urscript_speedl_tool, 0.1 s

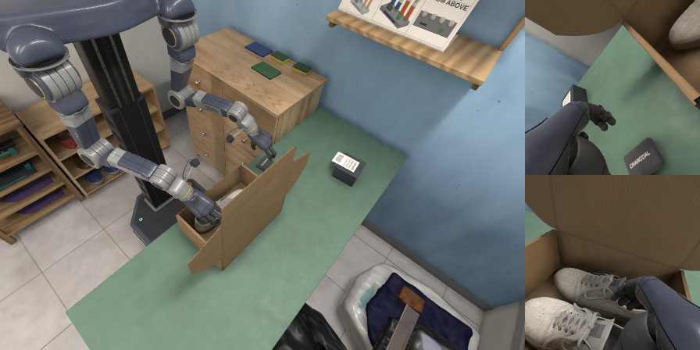R -111 893 511, 28 90 32, 75 0 -66, 80, tips 15 -1 124, 21 95 125, 4 95 125, -13 95 122, -28 100 105. L 76 895 806, 14 96 23, -84 -1 54, 79, tips 15 0 124, 24 -94 126, 6 -94 125, -10 -40 66, -21 -39 60. Base. Camera 1769, 7 79 60, 100 -8 0

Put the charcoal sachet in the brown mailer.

speedl(in_tool([-0.005, 0.003, -0.229, 0.00, 0.00, 0.00]), a=5) # right
rq_move(42) # right
set_thumb([0.000, 0.000, 0.000]) # right
set_index([0.000, 0.000, 0.000]) # right
set_middle([0.000, 0.000, 0.000]) # right
set_ring([0.000, 0.000, 0.000]) # right
set_little([-0.004, -0.016, 0.008]) # right
speedl(in_tool([-0.005, -0.002, 0.150, 0.00, 0.00, 0.00]), a=5) # left
rq_move(44) # left
set_thumb([0.000, 0.000, 0.000]) # left
set_index([0.000, 0.000, 0.000]) # left
set_middle([0.000, 0.000, 0.000]) # left
set_ring([0.000, 0.000, 0.000]) # left
set_little([0.000, 0.000, 0.000]) # left
set_base([0.000, 0.000, 0.00])
